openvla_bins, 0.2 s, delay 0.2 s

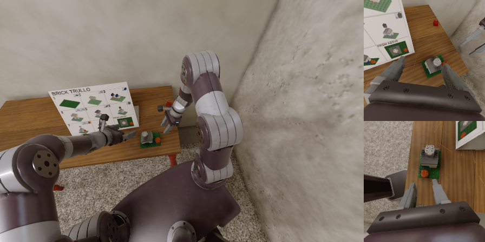R -95 38 765, -49 64 59, -39 -77 51, 41. L -293 48 702, 27 -17 95, 93 31 -21, 94. Base. Camera 789, 0 -55 -83

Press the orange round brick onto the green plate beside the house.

131 126 127 128 128 128 112 128 128 128 128 128 128 255 128 128 128
